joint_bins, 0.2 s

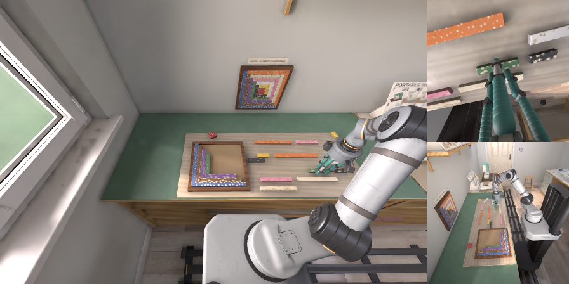R joints 78 -41 37 101 -12 50 -81, 397 -383 834, 0 1 -100, 50 -86 -1, 32. Torso joints 691. Base. Head 0 50. Camera 16 169 1520, 64 0 -77, 0 -100 0

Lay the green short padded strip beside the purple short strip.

128 128 128 128 128 129 128 48 128 128 128 128 128 128
